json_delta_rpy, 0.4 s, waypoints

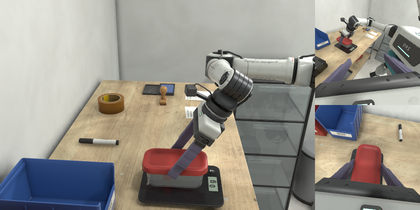R 521 -379 968, 37 -37 -85, -71 -71 0, 97. L 408 59 1158, -31 -82 -49, -94 19 29, 128. Camera 1008 134 1464, -58 -70 -43, -77 64 0

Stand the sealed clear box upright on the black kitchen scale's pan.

{"right": {"position": {"x": 0.8, "y": 0.0, "z": -10.7}, "rotation": {"roll": -0.1, "pitch": -0.1, "yaw": -0.1}, "grip": 0.95}, "left": {"position": {"x": -0.2, "y": 0.0, "z": 0.1}}}
